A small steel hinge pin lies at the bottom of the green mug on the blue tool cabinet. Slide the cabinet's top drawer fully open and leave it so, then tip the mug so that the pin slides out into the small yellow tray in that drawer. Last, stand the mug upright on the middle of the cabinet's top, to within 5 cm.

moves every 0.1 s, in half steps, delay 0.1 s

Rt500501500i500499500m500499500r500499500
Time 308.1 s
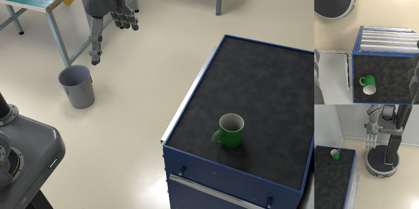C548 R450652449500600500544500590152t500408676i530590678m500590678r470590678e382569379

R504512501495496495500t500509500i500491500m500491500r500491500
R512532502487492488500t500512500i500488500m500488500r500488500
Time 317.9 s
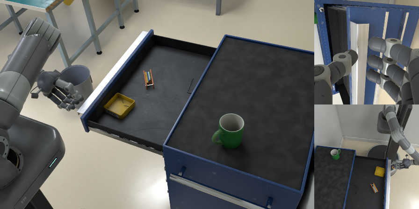C548 R391749485578550461455587522017t500472680i530512671m500512671r470512671e393653460

R512426487505500511500t500483497i500528506m500528506r500528506e550438474
R531416476t500480497i500531505m500531505r500531505e549428468
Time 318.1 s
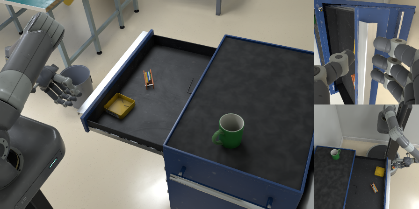C548 R391742485575555463451584524035t500465679i530524674m500524674r470524674e398648458

R549416466502502500500t500477498i500533503m500533503r500533503
R562424460502502498500t500475499i500532501m500532501r500532501
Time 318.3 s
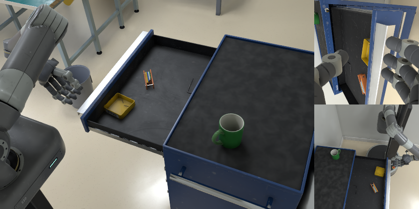C548 R395732481575556464450583525067t500453677i530543678m500544678r470544678e403639454

R573436453504504497500t500480499i500523500m500523500r500523500
R580446446509506493500i500511499m500510499r500510499e567444438
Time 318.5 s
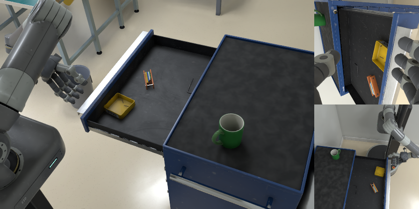C548 R403724477575556464450583526101t500439677i530564679m500564679r470564679e410631449

R586454443517508492500i500501499m500501499r500500499e574454431
R588464443524510489500i500498500m500498500e574460425
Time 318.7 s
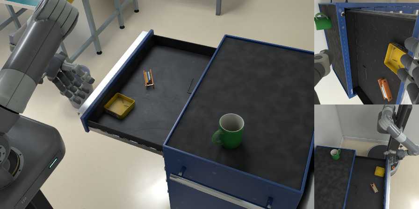C548 R412718470575556466453582532114t500432676i530570678m500569678r470569678e417624442

R592472443528512488500i500498500e571466421
R592478441532514488500
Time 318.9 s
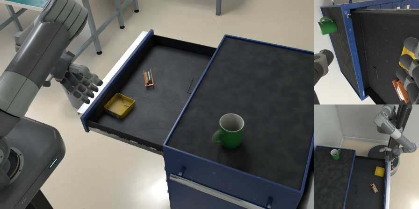C548 R422715464576557469457580542113t500431676i530568678m500568678r470567678e426620433

R594482442534514486500e552460410
R596486442534514486500
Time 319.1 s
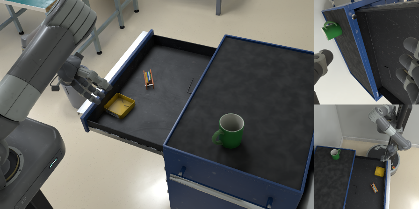C548 R432712457577557472464576554114t500431676i530568678m500568678r470567678e434616423

R596490444534514488500
R596496444536514491500e554490396
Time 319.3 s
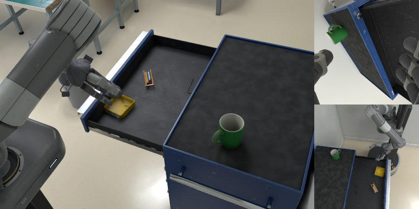C548 R443711451579557475471569566114t500431676i530568678m500568678r470567678e439612412

R598498444536514491500e540484396
R600500445536514491500e523478400
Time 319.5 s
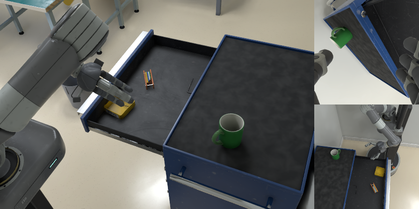C548 R454711445579557479477560576114t500431676i530568678m500568678r470567678e444611400

R598504448536514491500e510474405
R600506448535514493500e500472411
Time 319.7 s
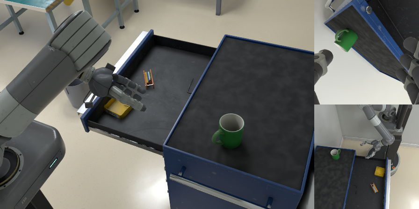C548 R465711438580557482484550585114t500431676i530568678m500568678r470567678e447608389

R601508451535514494500e497478415
R601510453537512495500e499486417
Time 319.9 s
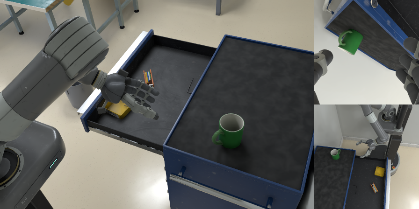C548 R476712433581557485490538592114t500430676i530568678m500568678r470567678e447605379

R603514455537512495500e497492427
R600516457535512494500e503504430
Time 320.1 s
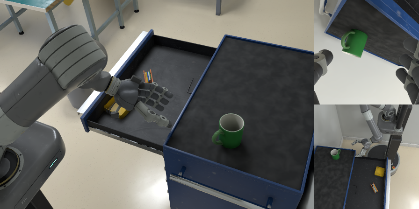C548 R487713427582557489495525597114t500430676i530568678m500568678r470567678e447604370

R594516462529510496500
R585516467525508497500
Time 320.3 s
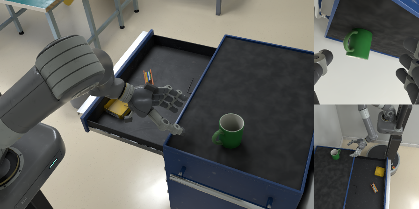C548 R498715423582556492501513599114t500430676i530568678m500568678r470567678e447604362

R568512475518506498500
R548508484512502500500
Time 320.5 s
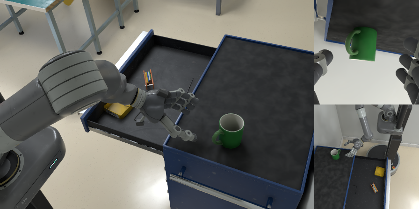C548 R507717419583556494504504600114t500430676i530568678m500568678r470567678e449607355

R525504493506500499500
hold
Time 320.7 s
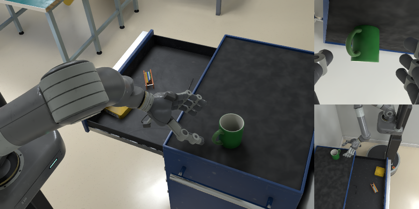C548 R511717417583556496505500600114t500430676i530568678m500568678r470567678e449609351

hold
hold
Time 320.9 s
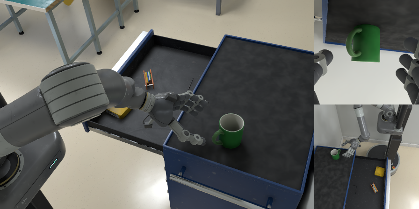C548 R512717417583556496505500600114t500430676i530568678m500568678r470567678e449609350

hold
R514510500t500503500i500496500m500497500r500495500
R528518502t500504500i500495500m500496500r500494500
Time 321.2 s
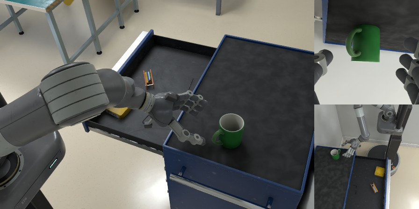C548 R511717417583556496505500600114t500430676i530568678m500568678r470567678e449609350

R542526501t500504500i500495500m500496500r500494500e523534497
R552532501t500503500i500495500m500496500r500494500
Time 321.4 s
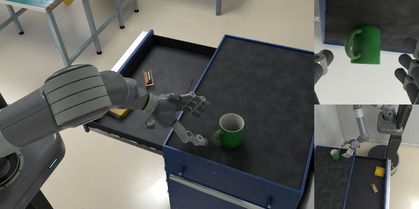C548 R515719418583556496505500600110t500432676i530565678m500566678r470564678e451612350

R561532500t500502500i500495500m500496500r500494500
R562526502t500503500i500495500m500495500r500494500
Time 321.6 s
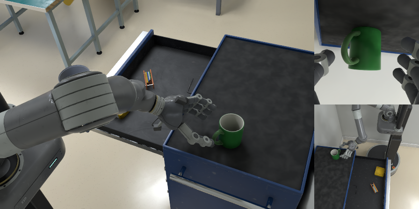C548 R520723417583556496505500600106t500434676i530562678m500563678r470560678e454616350

R557518499t500504500i500495500m500495500r500494500
R551512499t500504500i500495500m500495500r500494500
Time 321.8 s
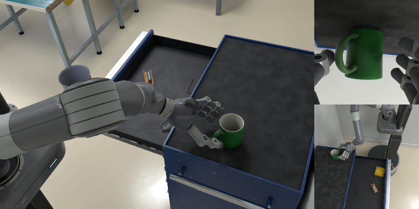C548 R527726418583556496505500600103t500435676i530559678m500561678r470557678e456620350

R538506499t500504500i500495500m500495500r500495500
R526502499t500504500i500495500m500495500r500495500
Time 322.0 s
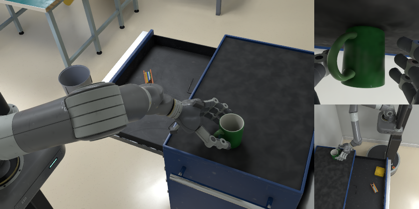C548 R533728417583556496505500600097t500437676i530556678m500558678r470553678e457622350

R514500500t500505500i500495500m500495500r500495500
R506500499t500505500i500495500m500495500r500495500e501506492
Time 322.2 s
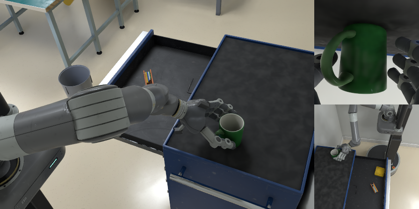C548 R536728417583556496505500600092t500439676i530553678m500555678r470550678e458623350

Rt500505500i500495500m500495500r500495500e501506494
Rt500504500i500495500m500495500r500495500
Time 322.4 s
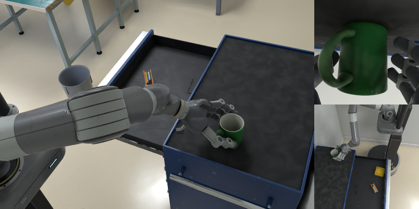C548 R537728417583556496505500600087t500442676i530550678m500552678r470547678e458624349

Rt500505500i500495500m500495500r500495500
Rt500505500i500495500m500495500r500495500
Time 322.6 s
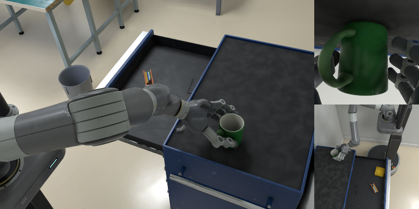C548 R537728417583556496505500600082t500444676i530548678m500549678r470545678e458624349

Rt500501500i500495500m500495500r500495500
Rt500499500i500495500m500495500r500495500
